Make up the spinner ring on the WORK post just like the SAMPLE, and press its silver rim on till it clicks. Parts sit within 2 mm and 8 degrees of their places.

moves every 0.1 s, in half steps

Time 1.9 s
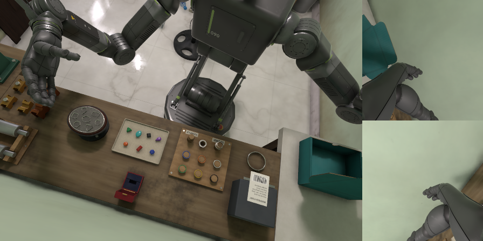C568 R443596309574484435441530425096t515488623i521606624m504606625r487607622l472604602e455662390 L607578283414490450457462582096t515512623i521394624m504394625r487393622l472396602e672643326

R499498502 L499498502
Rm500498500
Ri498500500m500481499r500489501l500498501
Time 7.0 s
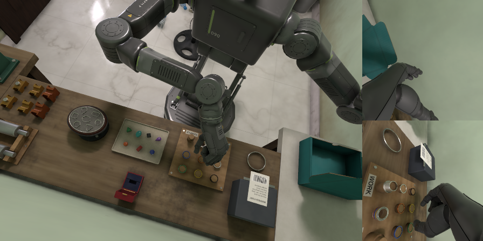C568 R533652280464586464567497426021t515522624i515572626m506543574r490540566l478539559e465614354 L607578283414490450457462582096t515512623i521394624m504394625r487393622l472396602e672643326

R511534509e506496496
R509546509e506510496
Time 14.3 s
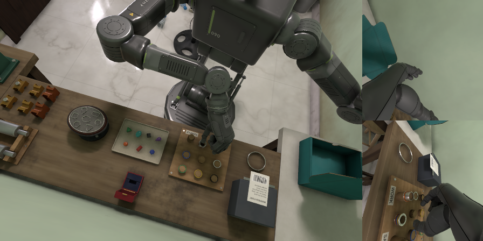C568 R537656289464586464567497426021t515522625i515572626m506544574r490540566l478539559e466612354 L607578283414490450457462582096t515512623i521394624m504394625r487393622l472396602e672643326

R409526479
R425536482
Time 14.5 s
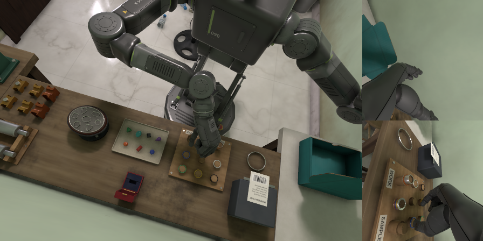C568 R527659287464586465567497426021t515522625i515572626m506544574r490540566l478539559e460613358 L607578283414490450457462582096t515512623i521394624m504394625r487393622l472396602e672643326

R448538488e475504522
R470532493e489494510
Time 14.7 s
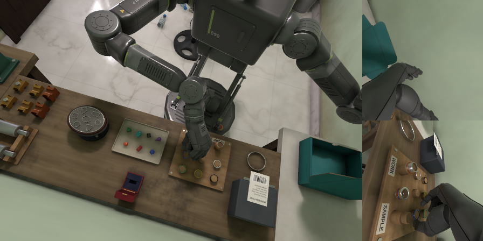C568 R524662286464587465567497426021t515522625i515572626m506544574r490540566l478539559e457614361 L607578283414490450457462582096t515512623i521394624m504394625r487393622l472396602e672643326

R486520498
R495510502
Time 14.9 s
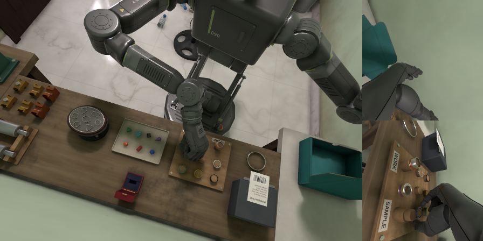C568 R522665285464586464567497426021t515522625i515572626m506544574r490540566l478539559e456614362 L608578283414490450457462582096t515512623i521394624m504394625r487393622l472396602e672643326

hold
hold
hold
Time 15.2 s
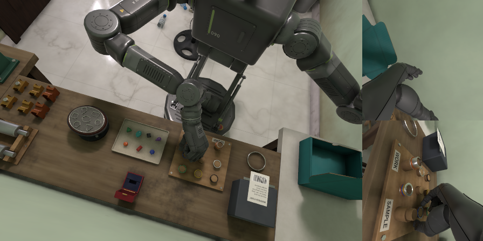C568 R522666285464586464567497426021t515522625i515572626m506544574r490540566l478539559e456614362 L607578283414490450457462582096t515512623i521394624m504394625r487393622l472396602e672643326

hold
hold
hold
R501496503
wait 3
R499498502t500506500i500494500
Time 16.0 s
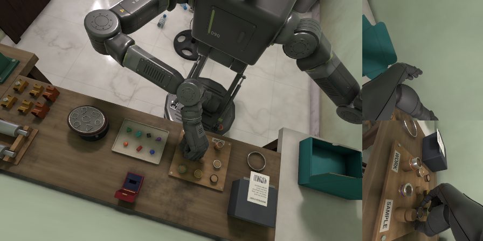C568 R522665286464586464567497426021t515522625i515572626m506544574r490540566l478539559e456614362 L607578283414490450457462582096t515512623i521394624m504394625r487393622l472396602e672643326

R500500500
Rt500506500i500494500
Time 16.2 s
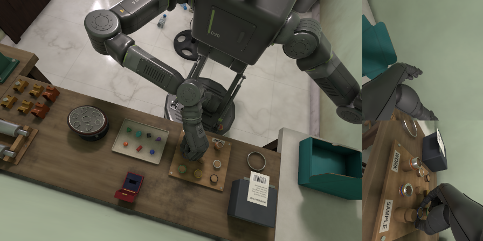C568 R522666285464586464567497426014t515527625i515567626m506544574r490540566l478539559e456614362 L607578283414490450457462582096t515512623i521394624m504394625r487393622l472396602e672643326

Rt500504499i500496499
Rt500505499i500495499m500500498r500500498l501500498
